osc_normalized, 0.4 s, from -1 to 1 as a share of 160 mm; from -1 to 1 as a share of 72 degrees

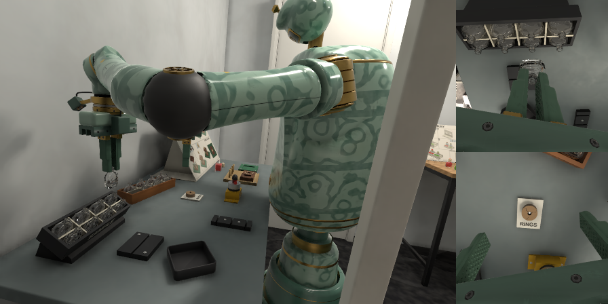R 435 6 136, 2 0 -100, 31 -95 1, 110. L 510 294 174, -1 1 -100, -27 -96 0, 11. Base. Camera 158 784 343, 17 -96 -21, -98 -19 8

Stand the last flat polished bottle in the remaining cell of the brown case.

[-0.241, 0.027, -0.129, 0.001, 0.002, 0.123, -1.00, 0.197, -0.668, -0.059, 0.001, -0.005, -0.128, 1.00, 0.000, 0.000, 0.000]
